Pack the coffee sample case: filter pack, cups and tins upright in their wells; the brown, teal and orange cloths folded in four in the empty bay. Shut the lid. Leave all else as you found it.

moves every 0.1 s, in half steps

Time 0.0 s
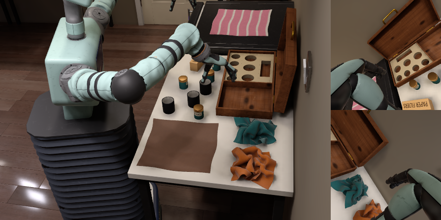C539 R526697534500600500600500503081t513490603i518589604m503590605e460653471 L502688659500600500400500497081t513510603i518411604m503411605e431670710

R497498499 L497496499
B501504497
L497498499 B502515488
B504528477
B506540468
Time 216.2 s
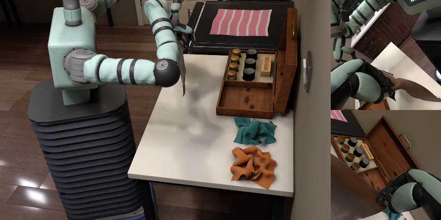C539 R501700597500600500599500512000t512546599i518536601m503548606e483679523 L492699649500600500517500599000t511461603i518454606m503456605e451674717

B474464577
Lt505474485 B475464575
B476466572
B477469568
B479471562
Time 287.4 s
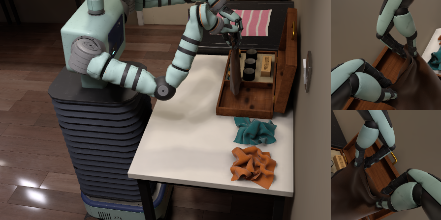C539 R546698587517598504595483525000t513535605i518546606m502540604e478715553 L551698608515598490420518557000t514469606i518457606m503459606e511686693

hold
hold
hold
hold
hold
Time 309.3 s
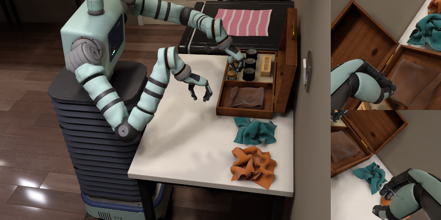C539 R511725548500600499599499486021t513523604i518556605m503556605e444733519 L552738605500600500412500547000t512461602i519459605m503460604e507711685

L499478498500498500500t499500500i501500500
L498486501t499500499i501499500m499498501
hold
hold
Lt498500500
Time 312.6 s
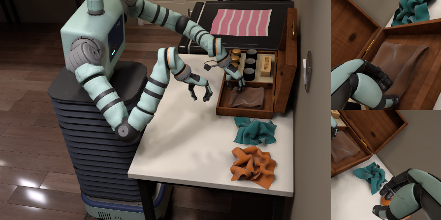C539 R511726547500600499599499486021t513523604i518556605m503556605e444733520 L551764608500600500416500554018t513476605i518445605m503445605e501723689

hold
L498500501
hold
hold
L496498502
L496500502
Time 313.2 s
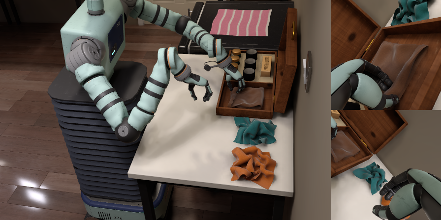C539 R511726547500600499599499486021t513523604i518556605m503556605e444733520 L551765608500600500416500554018t513476605i518445605m503445605e501724689

hold
hold
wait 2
L498500501
hold
L498500501
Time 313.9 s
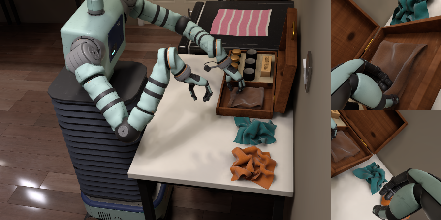C539 R511726547500600499599499486021t513523604i518556605m503556605e444733520 L551765608500600500416500554018t513476605i518445605m503445605e501724689

hold
hold
L498500501
hold
L498500501
hold
hold
Lm501499501
Li500500501
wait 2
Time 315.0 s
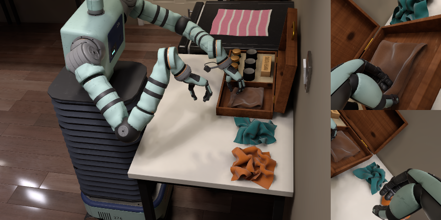C539 R511726548500600499599499486021t513523604i518556605m503556605e444733520 L551766608500600500416500554018t513476605i518446606m504446605e500724689

Li499500500m500499501
Lt500498500i500502500
L498502501t500491497i500506498m499502499
Lt501484495i500511496m500504498
L496500502t501483494i499512496m500505498
Lt502481492i499513495m500506498
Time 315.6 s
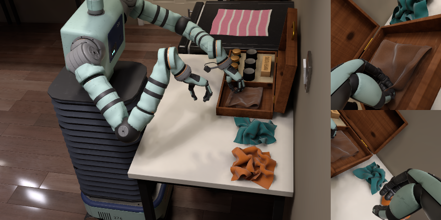C539 R511726547500600499599500486021t513523604i518556605m503556605e444733520 L551766608500600500416500554002t514466602i517453604m504450603e500724689

Lt502480490i499514494m500506498
L498500501t502479490m500506498
Lt502480490i499515493m500506498
L499500503t502481491i499515494
Lt502483492i501514494
Lt504479490i503517493m501507498
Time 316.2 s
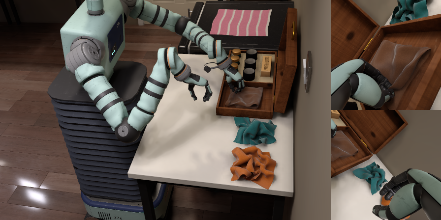C539 R511726547500600499599499486021t513523604i518556605m503556605e444733520 L551766608500600500416500554000t513465602i517453604m503452603e500724689

Lt504478488
Lt503477488i499518492m500507497
Lm500507497
hold
Lt503476488m501508497
Li499518491
hold
Lt503475487i499519491
hold
L497496499
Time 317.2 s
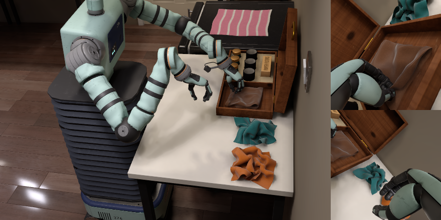C539 R511726548500600499599499486021t513523604i518556605m503556605e444733520 L551766608500600500416500554000t513465603i517453605m504453604e500724689

L498490501
L498482501m499508496
L498474501
L498472501m500508496
L497468499i500520490
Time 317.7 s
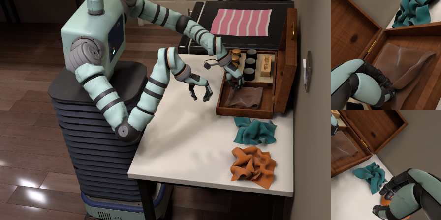C539 R511726547500600499599499486021t513523604i518556605m503556605e444733520 L551762608500600500416500554000t513465603i517453605m503454604e501723689

L501462497
L502456495501498502500
L503450492501496502500
L503450492500494500500
L503450492
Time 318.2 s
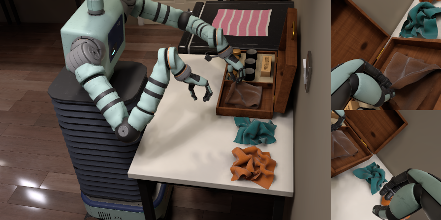C539 R511726547500600499599499486021t513523604i518556605m503556605e444733520 L552750606499600500414499552000t513465603i516453605m504454604e504717687

L501452493500496500500
L501452493500496500500
L503450492500496500500
L504454494500496500500
L502458495500496500500
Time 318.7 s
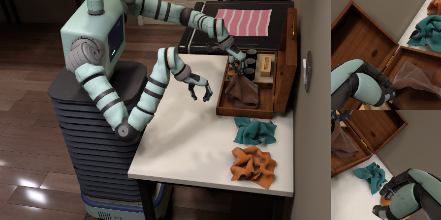C539 R511726547500600499599499486021t513523604i518556605m503556605e444733520 L553737604499600500413499548000t513465603i516453605m504454604e507711683

L500466496
L499478498500498500500
hold
hold
L498496501
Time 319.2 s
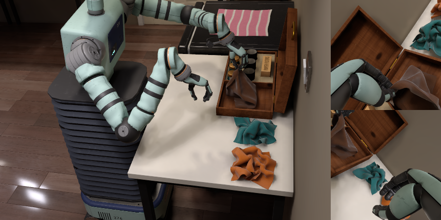C539 R511726547500600499599499486021t513523604i518556605m503556605e444733520 L554733603499600500412499547000t513465603i516453605m504454604e508708682

hold
hold
L496498502
hold
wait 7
R497496499e499496494 L498484501
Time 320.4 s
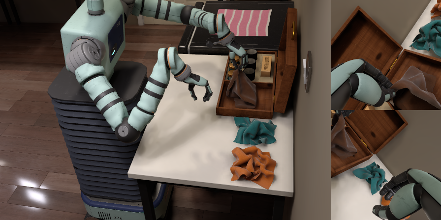C539 R511726547500600499599499486021t513523604i518556605m503556605e444733520 L553733603499600500412499547000t513465603i516453605m504454604e508708682

R496496497e495490487 L497470499
R495496494e493490486 L495454498
R493496490e491492487 L494440496
R493496490 L494434496
R495496489 L495430496
